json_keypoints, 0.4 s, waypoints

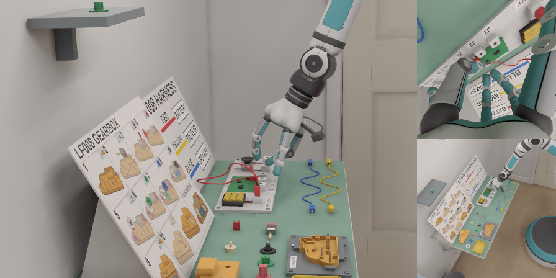R 684 -93 77, 49 -13 -86, 82 -28 51, 16, tips 0 -17 147, 112 -37 129, 9 13 147, -9 13 147, -113 -37 129. Camera 1033 1455 521, -14 -96 -24, -99 15 -4
{"arm": {"points": [624.6, -77.8, 180.4, 669.1, -88.1, 68.0, 698.5, -98.0, 86.3], "thumb": [0.0, -16.6, 146.9], "index": [112.5, -36.8, 129.3], "middle": [9.5, 12.5, 146.5], "ring": [-9.3, 12.7, 146.9], "little": [-113.2, -36.9, 128.8]}}

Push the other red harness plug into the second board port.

{"arm": {"points": [672.6, -107.1, 192.8, 686.9, -96.6, 71.5, 731.8, -112.2, 85.6], "thumb": [0.0, -22.6, 146.9], "index": [111.9, -36.3, 129.9], "middle": [13.1, 18.3, 146.7], "ring": [-13.9, 18.5, 147.1], "little": [-113.2, -36.3, 128.8]}}
